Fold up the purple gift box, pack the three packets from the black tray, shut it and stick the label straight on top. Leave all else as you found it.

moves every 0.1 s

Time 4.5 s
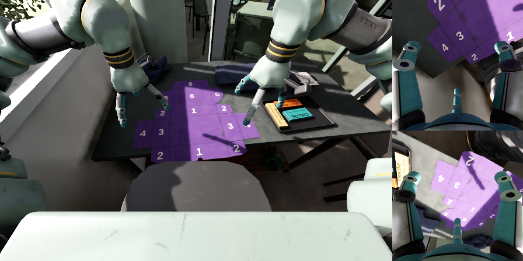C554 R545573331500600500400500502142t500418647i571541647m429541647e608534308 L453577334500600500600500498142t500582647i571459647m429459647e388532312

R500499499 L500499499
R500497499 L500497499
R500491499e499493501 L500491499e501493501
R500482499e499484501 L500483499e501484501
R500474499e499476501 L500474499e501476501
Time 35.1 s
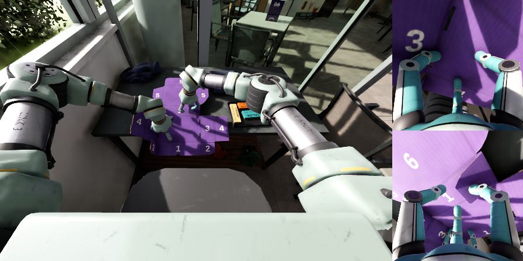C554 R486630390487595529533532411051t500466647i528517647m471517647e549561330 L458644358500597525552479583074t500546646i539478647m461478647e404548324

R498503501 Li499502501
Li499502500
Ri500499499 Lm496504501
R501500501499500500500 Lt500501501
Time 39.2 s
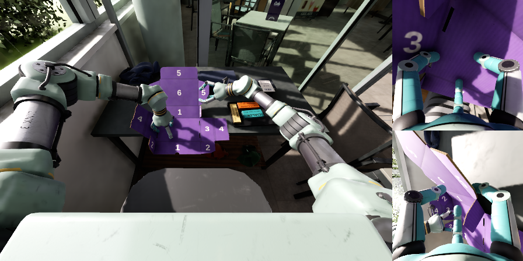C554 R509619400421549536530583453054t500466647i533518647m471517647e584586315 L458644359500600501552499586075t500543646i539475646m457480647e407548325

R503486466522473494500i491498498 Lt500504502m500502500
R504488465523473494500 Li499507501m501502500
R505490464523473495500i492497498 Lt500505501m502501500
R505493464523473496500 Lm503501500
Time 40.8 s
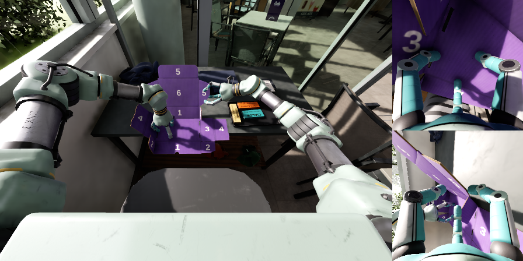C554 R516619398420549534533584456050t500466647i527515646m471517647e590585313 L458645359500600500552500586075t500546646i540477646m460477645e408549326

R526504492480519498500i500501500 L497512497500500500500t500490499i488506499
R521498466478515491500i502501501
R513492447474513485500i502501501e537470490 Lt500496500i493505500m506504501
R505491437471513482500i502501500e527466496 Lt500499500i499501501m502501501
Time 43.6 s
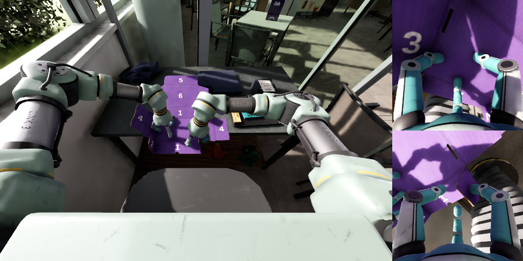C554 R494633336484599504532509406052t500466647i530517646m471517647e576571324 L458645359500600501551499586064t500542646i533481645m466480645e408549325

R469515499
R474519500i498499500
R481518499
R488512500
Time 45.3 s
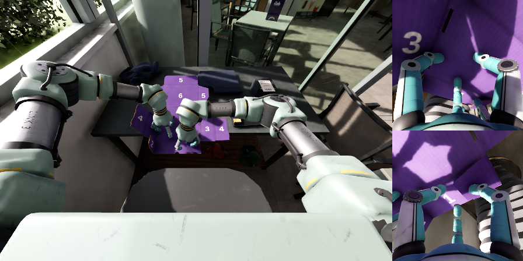C554 R485640335487599504533508406052t500466647i529517646m471517647e562575326 L458645359500600501551499586064t500542646i533481645m466480645e408549325

R501499499
R508486500i501500500
R518468500500499500500
R529455501500499502500
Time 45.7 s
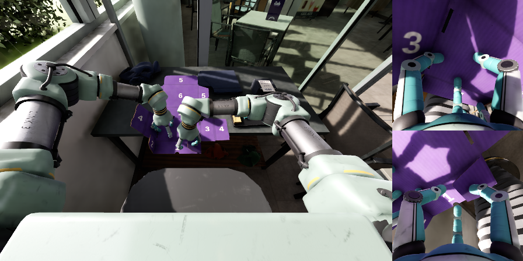C554 R487636335487599504533508406052t500466647i530517647m471517647e565572326 L458645359500600501551499586064t500542646i533481645m466481645e408549325

R538454501501499503500
R548463506500497507500
R558473512500493512500i499500500
R566486519500490516500
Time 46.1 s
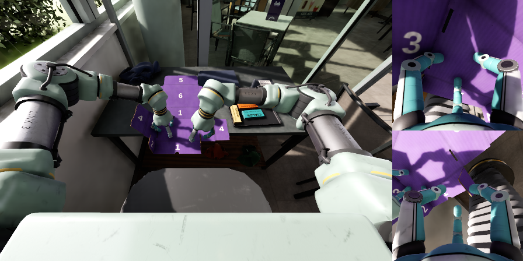C554 R503622337479598504536511407052t500466647i530517647m471517647e584565322 L458645359500600501551499586064t500542646i533481645m466481645e408549325

R570497522500488519500
R569511523500490518500
R565524521501493517500
R558536517501496514500
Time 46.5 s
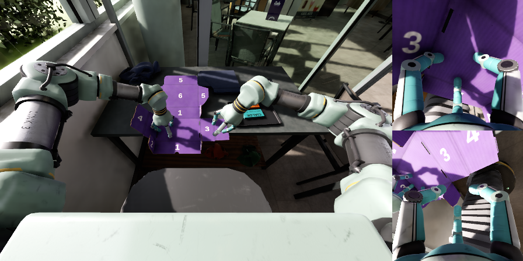C554 R527624345457590500543521412052t500466647i529517647m471517647e610569305 L458645359500600501551499586064t500542646i533481645m466480645e408549325

R551544514501498511500
R537546510500499507500
R521543506500500504500
R504534502500500503500
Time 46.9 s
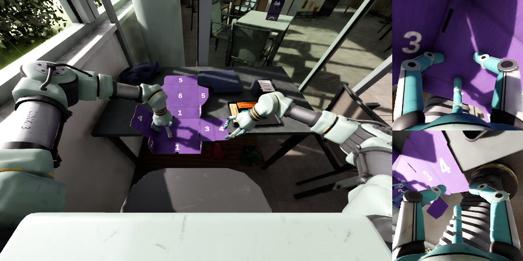C554 R541639349447585500542526413052t500466647i529517647m471517647e616577295 L458645359500600501551499586064t500542646i534481645m466480645e407549326

R491524500
R483510500500500504500
R478497499500500506500
R476484500500500510500
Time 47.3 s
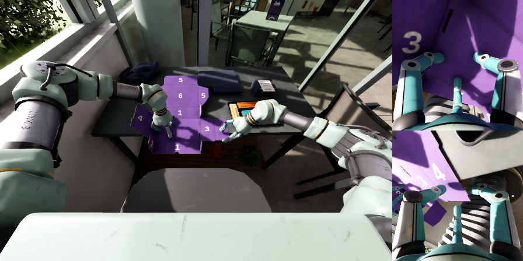C554 R537645349443582500541528413052t500466647i529517647m471517647e614582295 L458645359500600501551499586064t500542646i533481645m466480645e408549325

R475475499500500512500
R474471500500500510500
R470470500
R467471500500500498500
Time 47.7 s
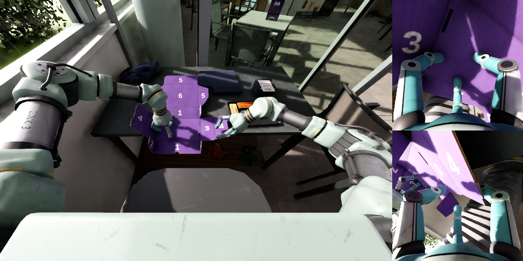C554 R528636349434575500537533413052t500466647i530517647m471517647e613583296 L458645359500600501551499586064t500542646i534481645m466480645e408549326

R465471499500500492500
R464472499500500486500i498499499
R462475499500500482500i497498499
R459480499501500478500
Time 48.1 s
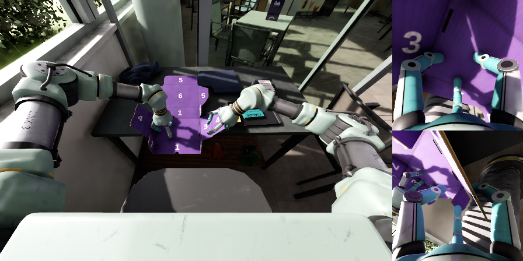C554 R516627349445583500541527413054t500466647i531518647m471517647e605576307 L458645359500600501551499586064t500542646i534481645m466480645e408549325

R457485499501500475500
R456491500500500472500i496497499
R455497500500500470500
R455503500500500471500
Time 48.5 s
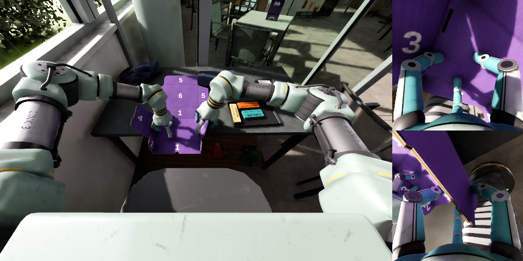C554 R502623349474597499548512413052t500466647i530517646m471517647e582563323 L458645359500600501551499586064t500542646i534481645m466480645e408549325

R456509499501500472500
R464510499501500478500i497498500
R474509499501500485500
R486505500i498499500
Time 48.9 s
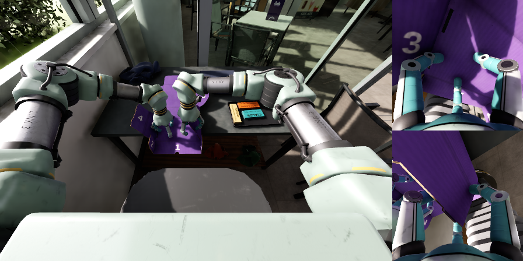C554 R490626349503600500549498413052t500466647i529516647m471517647e555556330 L459645359500600501551499586064t500542646i533481645m466481645e409549325

L498511496
hold
R500499500500500500500
hold
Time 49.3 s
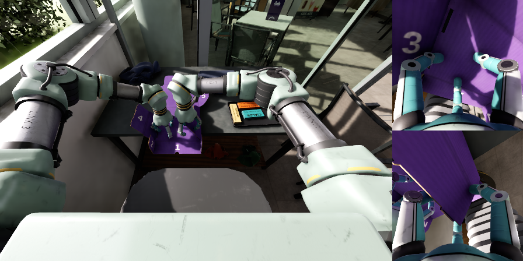C554 R489627349505600500549498413052t500466647i529517647m471517647e552556330 L458645359500600501551499586064t500542646i533481645m466480645e408549325

hold
R519493499500500507500
R537487497500500514500
R551484495500500518500
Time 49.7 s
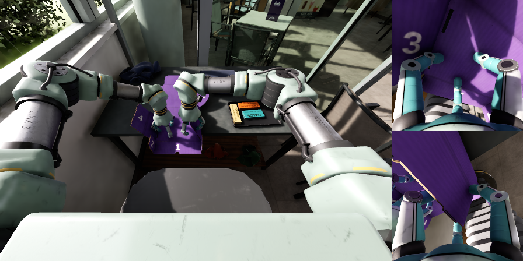C554 R494625349498600500549501413051t500466647i528516646m471517647e563556329 L459645359501600501552499586064t500542646i533481645m466481645e409549325

R550486490499500517500i499500499
R541491483499500513500
R530494477500499509500t500496500i504503500m497502500
R517497471502495505500t500488500i512507501m489506500 L497507496
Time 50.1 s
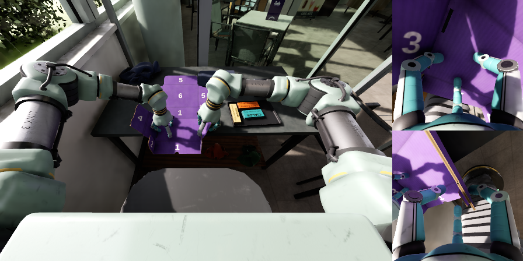C554 R508621343480598500549510413052t500465647i529516646m470518647e586560322 L458645359500600501551499586064t500542646i533481645m466480645e408549325

R508497470505487503500t500483500i516509501m486508500 L497502496499501500500
R502497476512474504500 L499495499499507501500
R500497484518461506500 L500488504500516501500
R499496489522452507500t500498500 L504488513500530500500
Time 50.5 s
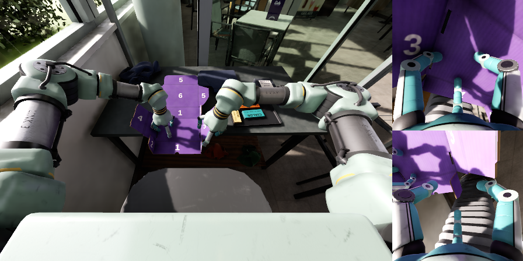C554 R511621334474596506569523432084t500449647i543525647m457525647e595559317 L458644359499600500558500582070t500544647i537479647m463479647e409547325

R500496491524449507500 L506491520500542500500t500501500i502499500m498498500
R500496492524448508500 L508498523500549500500m499499500
R501497494524448508500m499500500 L508501524500549500500t500501500
R500498494524448508500e523497485 L506505520500541500500
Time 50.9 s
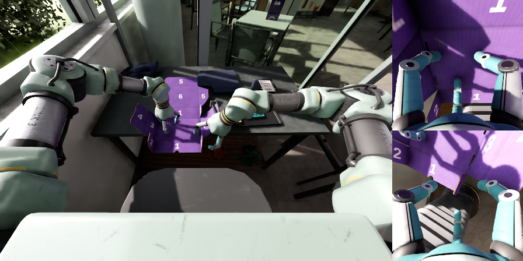C554 R510619332459590513591542495086t500449647i544525647m456525647e603559313 L461642367500600500592500540073t500544647i539478647m461478647e415547327

R500498494524448508500 L504509514500531500500
R499497494524448508500 L502514507500518500500
R499499494524450508500 L500517502
R496504495521457508500 L500515499
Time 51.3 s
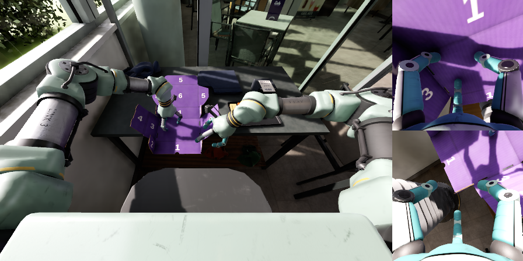C554 R509619330444582507568541561086t500449647i544525647m456525647e609557309 L462645372499600500599501513074t500544646i537476646m459478646e419550329

R494512498517466508500
R491523500511477507500 L499515498i503503501
R488532501506487507500 Lt500502501m503500501
R486538500503494507500 Li504504501
